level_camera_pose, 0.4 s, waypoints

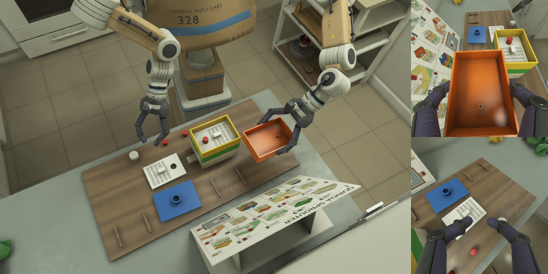R -186 847 466, -19 77 -61, -95 0 30, 25, tips 0 -20 146, 0 21 146. L 194 810 456, -63 72 -30, -43 -1 90, 93, tips 0 56 146, 0 -54 147. Base. Camera 988, -1 87 49, 100 1 0
R454712366481577439405500530025t500500500i500500500 L548702364437572470457499590093t500500500i500500500 B500500500

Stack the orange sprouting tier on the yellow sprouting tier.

L517698372437572471458499591079t500471498i500543493
